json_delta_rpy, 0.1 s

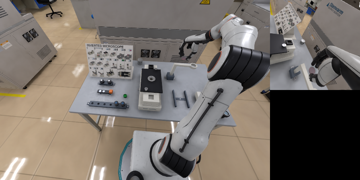R 723 -171 970, 5 0 -100, 81 59 4, 33, tips 21 39 177, 33 92 179, 9 93 178, -14 61 80, -31 59 73. Base. Camera 15 162 1435, 59 5 -80, 9 -100 0

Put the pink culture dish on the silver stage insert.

{"arm": {"position": {"x": -16.4, "y": 22.9, "z": -3.0}, "rotation": {"roll": 0.0, "pitch": 0.0, "yaw": 5.0}, "grip": 0.13}}
